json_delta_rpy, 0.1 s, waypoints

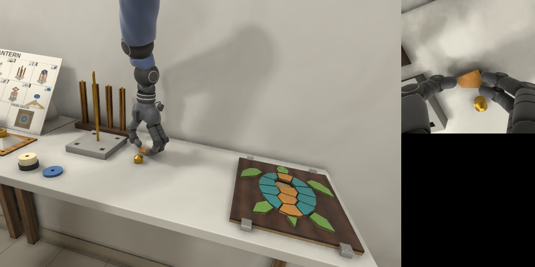R 650 -625 14, 1 0 -100, -63 -77 0, 43, tips 0 -33 159, 15 33 160, -15 32 160. Base. Camera -91 -711 409, 91 -13 -39, -9 -99 11

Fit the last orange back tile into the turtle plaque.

{"arm": {"position": {"x": -0.2, "y": -1.4, "z": 13.9}, "rotation": {"roll": 0.1, "pitch": 0.4, "yaw": -0.3}, "grip": 0.19, "thumb": {"thumb_x": 0.0, "thumb_y": 4.5, "thumb_z": -1.8}, "index": {"index_x": 0.0, "index_y": -3.4, "index_z": -1.6}, "middle": {"middle_x": 0.0, "middle_y": -3.5, "middle_z": 0.0}}, "base": {"forward": 0.1, "left": -0.1, "turn_left": 0.0}}
